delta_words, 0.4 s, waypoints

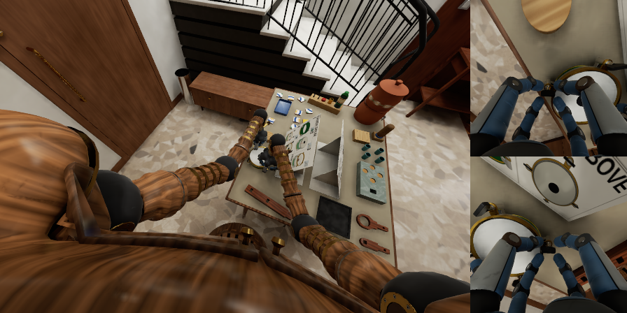R 216 941 474, 0 100 0, -52 0 -85, 36, tips 0 -28 179, 28 0 179, 0 28 178, -28 0 179. L 144 939 652, 0 100 0, 100 0 -4, 36, tips 0 28 179, 27 0 178, 0 -28 179, -27 0 179. Base. Camera 1017, 0 86 50, 100 0 0

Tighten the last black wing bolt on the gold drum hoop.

R right 0 cw 4 close 9t500505500i493500500m500496500r504500500 L left 1 away 1 cw 3 close 12t500494500i495500500m500506500r505500500 B500500500
